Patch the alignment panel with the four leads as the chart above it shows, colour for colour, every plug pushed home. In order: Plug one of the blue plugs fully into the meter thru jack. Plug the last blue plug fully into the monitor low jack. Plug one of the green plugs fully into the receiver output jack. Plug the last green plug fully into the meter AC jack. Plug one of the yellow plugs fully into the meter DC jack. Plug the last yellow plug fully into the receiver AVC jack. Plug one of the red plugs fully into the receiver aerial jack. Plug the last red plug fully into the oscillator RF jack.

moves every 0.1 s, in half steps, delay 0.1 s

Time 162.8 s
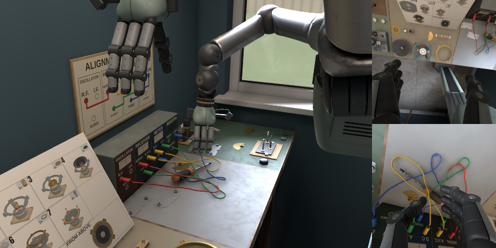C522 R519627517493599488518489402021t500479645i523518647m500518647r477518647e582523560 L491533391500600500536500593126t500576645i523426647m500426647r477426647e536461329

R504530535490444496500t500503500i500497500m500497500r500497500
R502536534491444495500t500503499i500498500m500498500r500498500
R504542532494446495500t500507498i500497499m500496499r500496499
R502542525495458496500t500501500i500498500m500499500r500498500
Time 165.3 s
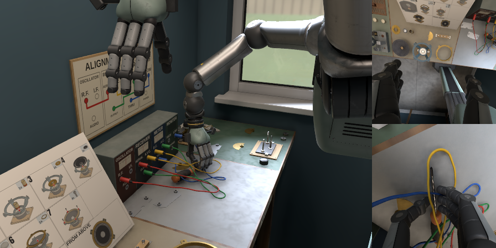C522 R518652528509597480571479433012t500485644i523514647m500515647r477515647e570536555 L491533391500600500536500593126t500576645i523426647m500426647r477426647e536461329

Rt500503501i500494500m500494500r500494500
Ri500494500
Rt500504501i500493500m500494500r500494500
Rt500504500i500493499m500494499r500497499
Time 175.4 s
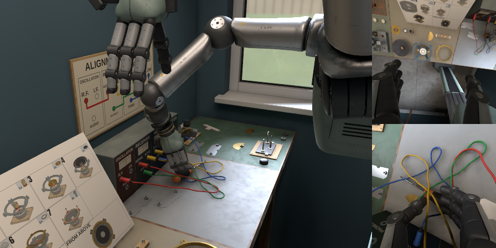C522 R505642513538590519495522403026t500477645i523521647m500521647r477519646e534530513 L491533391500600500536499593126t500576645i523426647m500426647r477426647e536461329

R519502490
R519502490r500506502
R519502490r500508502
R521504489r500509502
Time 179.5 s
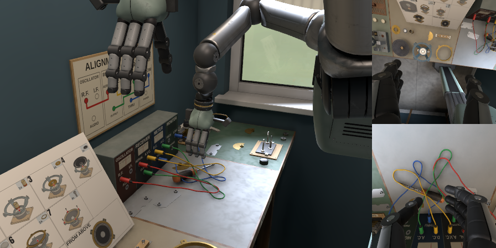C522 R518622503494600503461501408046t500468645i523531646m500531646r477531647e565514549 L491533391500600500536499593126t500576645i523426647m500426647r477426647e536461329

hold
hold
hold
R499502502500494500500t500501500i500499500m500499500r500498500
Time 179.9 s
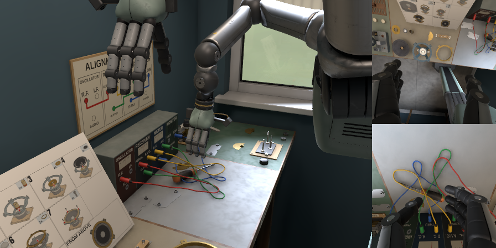C522 R518622503494600503461501408046t500468645i523531646m500531646r477531647e565514549 L491533391500600500536499593126t500576645i523426647m500426647r477426647e536461329

R495504506499486502500t500502500r500499500
R491506511499478502500t500506499i500497500m500497500r500497500
R488508514500472500500t500501500i500500501m500500501r500499500
R488510511499468502500t500504500i500497500m500497500r500497500
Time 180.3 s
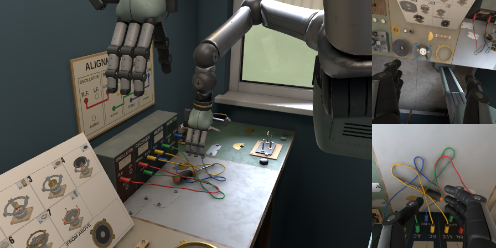C522 R516624505493600502473500404041t500470644i523529646m500529646r477529647e565515550 L491533391500600500536499593126t500576645i523426647m500426647r477426647e536461329

R488510511499466502500t500499501i500499500m500499500r500499500
R489508512499464502500
R491508511499464502500r500501500
R492510509499466502500t500499500e503520505
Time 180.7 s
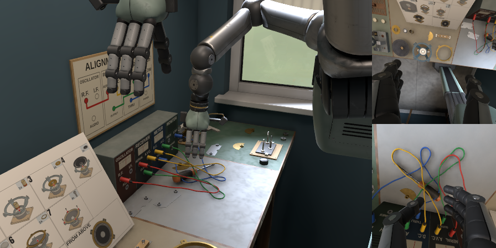C522 R513626508492600499502499400041t500470645i523528647m500528647r477528647e566516551 L491533391500600500536499593126t500576645i523426647m500426647r477426647e536461329

R492512509499464502500e502518504
R492512509500464500500e497510500
R492510509500464500500
R492512509497466500500
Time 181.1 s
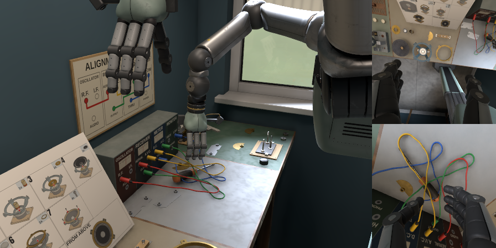C522 R511629510493600496528499404041t500470645i523528647m500528647r477529647e566519551 L491533391500600500536500593126t500576645i523426647m500426647r477426647e536461329

R492514509497464500500
R492516509499464502500
R492516509500466500500
R491514508500470500500
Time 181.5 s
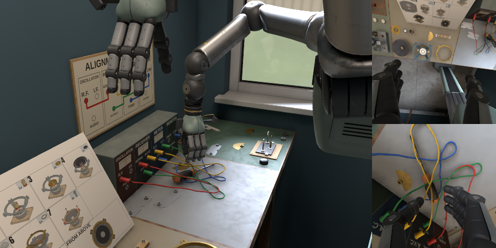C522 R508633512494600493553497415041t500470645i523528647m500528647r477529647e565520551 L491533391500600500536500593126t500576645i523426647m500426647r477426647e536461329

R491514508499474502500
R493516508499484502500e494520498
R493514508500492500500e494528498
R496508507e497518500
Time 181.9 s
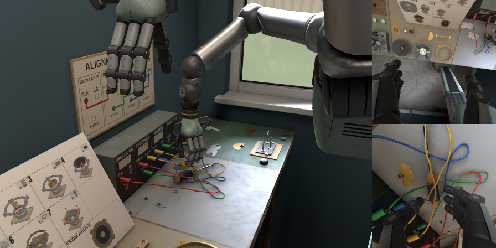C522 R506636513495600492563497423041t500470645i523528647m500528647r477529647e564522551 L491533391500600500536499593126t500576645i523426647m500426647r477426647e536461329

Re497504500
Le495498503
hold
hold
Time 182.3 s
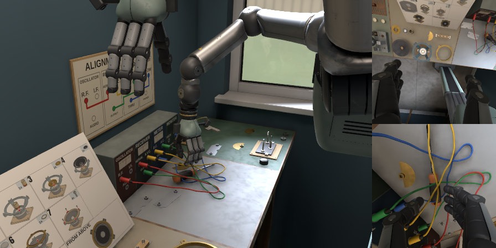C522 R506637514495600492564497423041t500470645i523528647m500528647r477529647e564525551 L491533391500600500536499593126t500576645i523426647m500426647r477426647e536461329

hold
R500508497
R500518494498500499500
R500526494500500497500
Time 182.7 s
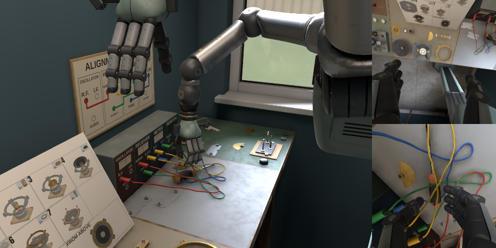C522 R506638514495600492564497423041t500470645i523528647m500528647r477529647e564525551 L491533391500600500536500593126t500576645i523426647m500426647r477426647e536461329

R500530494500500497500
R497530495500500497500
R497530495500500497500
R494528492500500497500e472512481
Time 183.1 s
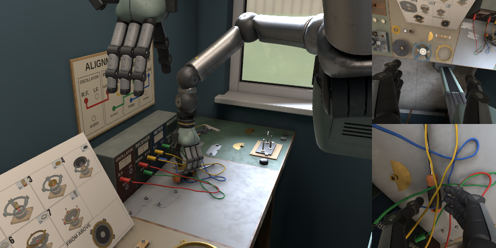C522 R505645513498600492564495423041t500470645i523528647m500528647r477529647e560530548 L491533391500600500536500593126t500576645i523426647m500426647r477426647e536461329

R495528493500500497500e475514480
R497520495
R498512496
R500506497500500500500i500501500
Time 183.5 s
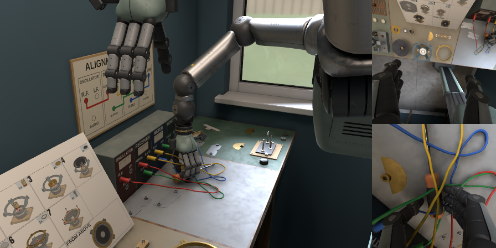C522 R504650511500600492563494423041t500470645i523528647m500528647r477529647e557532545 L491533391500600500536499593126t500576645i523426647m500426647r477426647e536461329

hold
hold
Rt500502500i500499500m500498500r500498500
Rt500505500i500496500m500495500r500495500
Rm500495500
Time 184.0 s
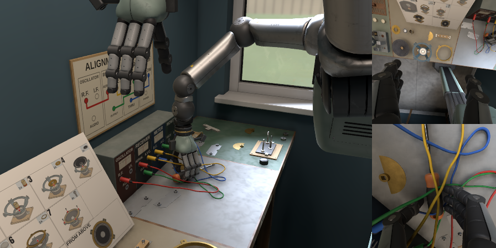C522 R503650511500600492563494423040t500470645i523527646m500527647r477528647e556533545 L491533391500600500536499593126t500576645i523426647m500426647r477426647e536461329

Rt500505500i500496500m500495500r500495500
Rt500505500i500496500m500495500r500495500
Rt500501500i500496500m500498500r500495500
Ri500495500m500500499r500494500
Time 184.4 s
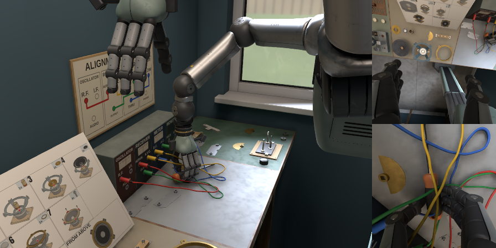C522 R503650511500600491563493423032t500474645i523524647m500523647r477523647e556533545 L491533391500600500536499593126t500576645i523426647m500426647r477426647e536461329

Ri500495500r500499500
Ri500494500
Ri500494499r500500499
Ri500493499m500501500
Ri500493499
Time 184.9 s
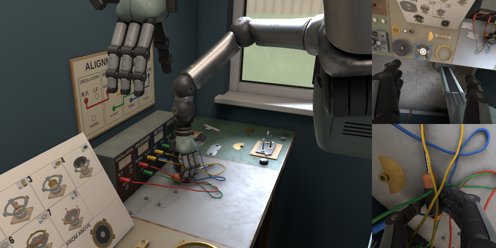C522 R503650511500600491563493423033t500473645i523520647m500523646r477523647e556533545 L491533391500600500536499593126t500576645i523426647m500426647r477426647e536461329

hold
Rt500505499i500498499m500499500r500498500
Rt500510497i500495498m500496500r500495499
Rt500515495i500493497m500494499r500492498
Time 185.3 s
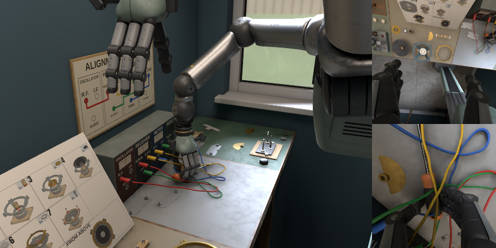C522 R503650511500600491563493423033t500473645i523519647m500524646r477523647e556533545 L491533391500600500536499593126t500576645i523426647m500426647r477426647e536461329

Rm500494499
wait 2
Ri500492498
hold
R503498500503496503500
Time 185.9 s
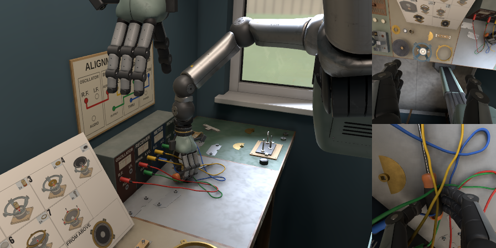C522 R503650511500600491563494423030t500475645i523518647m500522646r477523647e556533545 L491533391500600500536500593126t500576645i523426647m500426647r477426647e536461329

R502498501508492507500
R500498500512490511500e502504501
R500496500514488512500e505512504
R502496501515486513500
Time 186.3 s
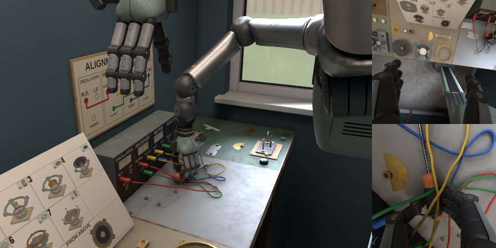C522 R503650511496600496567500426030t500475645i523519647m500522646r477523647e557532545 L491533391500600500536499593126t500576645i523426647m500426647r477426647e536461329

R502498504515486513500
R502500501514486515500
R502498501512486513500
R502498501509490511500
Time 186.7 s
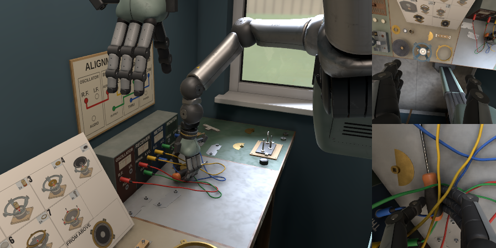C522 R503650512486599506574515434030t500475645i523519647m500522646r477523647e558533546 L491533391500600500536500593126t500576645i523426647m500426647r477426647e536461329

R502498501508494509500
R501498498505496504500
R501498498502498501500
hold
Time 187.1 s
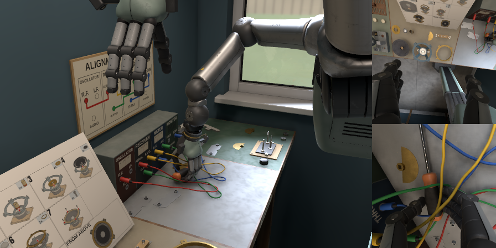C522 R503650512479597510576523439030t500475645i523519647m500522646r477523647e559533547 L491533391500600500536500593126t500576645i523426647m500426647r477426647e536461329

hold
R501500498t500511497i500494498m500496499r500494499
Rt500503499i500502499m500501500r500500499
R503500500t500494500i500510499m500507500r500507500
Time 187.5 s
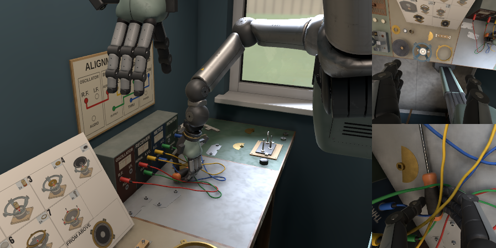C522 R503650512479597510576523439030t500475645i523519647m500523646r477523647e559533547 L491533391500600500536500593126t500576645i523426647m500426647r477426647e536461329

Rt500491500i500512499m500509500r500509500
Rt500490500i500511500m500508500r500509500
Rt500491500i500508500r500507500
R503492500t500492500m500502500r500506500
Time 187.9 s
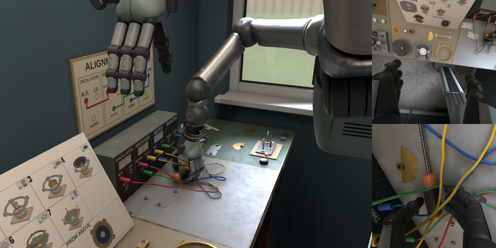C522 R503650512479597510576523439045t500469645i523530646m500531647r477531647e559533547 L491533391500600500536499593126t500576645i523426647m500426647r477426647e536461329

R504482501i500504500
R511464502r500502500
R518448500i500500501r500498500
R525436493500502500500
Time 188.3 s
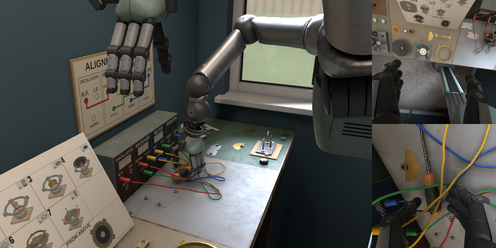C522 R505644512479597510576523439051t500463645i523534646m500532646r477535646e562529549 L491533391500600500536499593126t500576645i523426647m500426647r477426647e536461329

R530434484498506499500t500500501i500498500
R524448481497514497500t500503500
R517466480496524499500r500499500
R513478482496530499500t500503500
